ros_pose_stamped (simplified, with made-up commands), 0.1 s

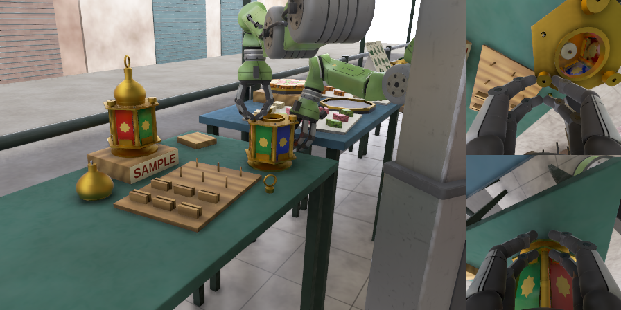R 491 -45 41, -6 37 -93, -98 -18 0, 16, tips 19 -16 146, 18 16 147, -18 17 146, -18 -16 146. L 444 118 164, -12 4 -99, -37 -93 0, 22, tips 19 19 147, 18 -19 147, -18 -8 143, -18 8 143. Base. Camera -495 582 422, 87 -37 -34, -39 -92 0
right_pose: {position: {x: 0.4912, y: -0.0448, z: 0.0413}, orientation: {x: -0.755, y: 0.628, z: 0.144, w: 0.122}}
right_gripper: {position: 0.0162}
right_thumb: {thumb_x: 0.0188, thumb_y: -0.0161, thumb_z: 0.1465}
right_index: {index_x: 0.0184, index_y: 0.0161, index_z: 0.1468}
right_middle: {middle_x: -0.0184, middle_y: 0.0167, middle_z: 0.1463}
right_ring: {ring_x: -0.0184, ring_y: -0.0165, ring_z: 0.1463}
left_pose: {position: {x: 0.4445, y: 0.1179, z: 0.1637}, orientation: {x: -0.980, y: 0.187, z: 0.061, w: 0.010}}
left_gripper: {position: 0.0219}
left_thumb: {thumb_x: 0.0186, thumb_y: 0.0192, thumb_z: 0.1471}
left_index: {index_x: 0.0184, index_y: -0.0186, index_z: 0.1466}
left_middle: {middle_x: -0.0184, middle_y: -0.0077, middle_z: 0.1432}
left_ring: {ring_x: -0.0184, ring_y: 0.0076, ring_z: 0.1433}
base: {forward: 0.0000, left: 0.0000, turn_left: 0.000}

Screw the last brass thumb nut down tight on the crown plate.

right_pose: {position: {x: 0.4891, y: -0.0448, z: 0.0350}, orientation: {x: -0.755, y: 0.629, z: 0.141, w: 0.119}}
right_thumb: {thumb_x: 0.0188, thumb_y: -0.0162, thumb_z: 0.1465}
right_index: {index_x: 0.0184, index_y: 0.0164, index_z: 0.1469}
right_middle: {middle_x: -0.0184, middle_y: 0.0218, middle_z: 0.1491}
right_ring: {ring_x: -0.0184, ring_y: -0.0174, ring_z: 0.1469}
left_pose: {position: {x: 0.4440, y: 0.1146, z: 0.1656}, orientation: {x: -0.994, y: 0.095, z: 0.062, w: 0.004}}
left_gripper: {position: 0.0266}
left_thumb: {thumb_x: 0.0186, thumb_y: 0.0227, thumb_z: 0.1471}
left_index: {index_x: 0.0184, index_y: -0.0227, index_z: 0.1466}
left_middle: {middle_x: -0.0184, middle_y: -0.0138, middle_z: 0.1437}
left_ring: {ring_x: -0.0184, ring_y: 0.0132, ring_z: 0.1438}
